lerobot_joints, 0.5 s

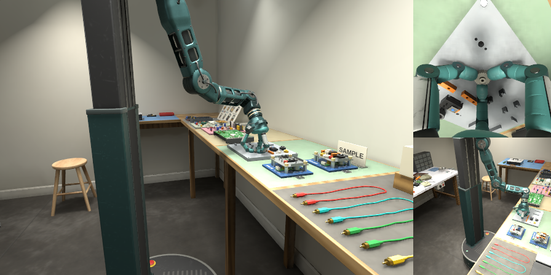R joints -30 13 69 -40 -86 -82, 424 119 -3, 0 0 -100, -45 90 0, 17, tips 0 -17 135, 15 9 135, -15 8 135. Torso joints 826. Base. Camera 154 -867 277, 5 98 -20, 100 -6 -2
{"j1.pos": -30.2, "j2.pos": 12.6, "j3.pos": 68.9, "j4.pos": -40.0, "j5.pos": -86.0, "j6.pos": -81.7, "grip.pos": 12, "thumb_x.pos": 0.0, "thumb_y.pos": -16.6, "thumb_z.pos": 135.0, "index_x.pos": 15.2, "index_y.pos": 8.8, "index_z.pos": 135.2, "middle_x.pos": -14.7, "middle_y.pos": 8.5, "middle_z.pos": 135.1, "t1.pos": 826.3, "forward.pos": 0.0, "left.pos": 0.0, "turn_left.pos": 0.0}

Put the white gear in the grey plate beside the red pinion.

{"j1.pos": -25.6, "j2.pos": 11.0, "j3.pos": 77.9, "j4.pos": -39.8, "j5.pos": -92.7, "j6.pos": -85.3, "grip.pos": 2, "thumb_x.pos": 0.0, "thumb_y.pos": -13.1, "thumb_z.pos": 132.8, "index_x.pos": 8.3, "index_y.pos": 4.8, "index_z.pos": 131.3, "middle_x.pos": -7.7, "middle_y.pos": 4.5, "middle_z.pos": 131.3, "t1.pos": 826.3, "forward.pos": 0.0, "left.pos": 0.0, "turn_left.pos": 0.0}
